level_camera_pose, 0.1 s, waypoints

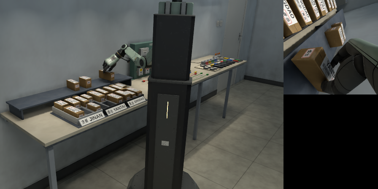R -298 573 2197, -45 82 36, -62 0 -78, 24, tips 20 25 148, 20 85 150, 8 52 81, -13 49 72. Base. Camera 666, 1 34 94, 100 -3 0
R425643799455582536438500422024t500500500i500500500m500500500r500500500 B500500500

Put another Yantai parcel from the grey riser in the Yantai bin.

R426642789455582536439500421010t500510499i501490498m500500497r500501498 B501500500
